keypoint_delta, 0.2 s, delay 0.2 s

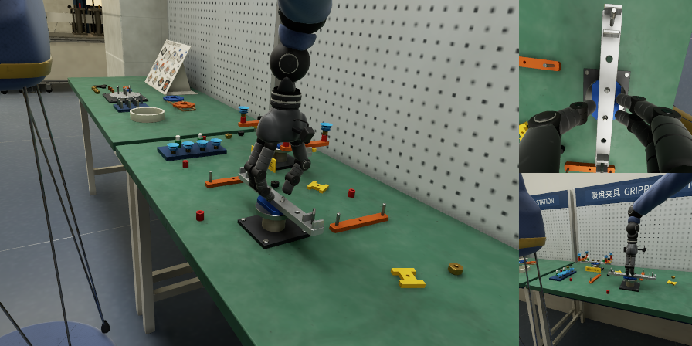R 61 341 756, -1 100 0, -86 0 -51, 32, tips 0 -27 176, 15 27 178, -15 28 178. Base. Camera 446, 2 38 92, 100 -6 0

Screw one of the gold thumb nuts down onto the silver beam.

R564475476502500511504500487t500496500i500502500m500503500 B500500500
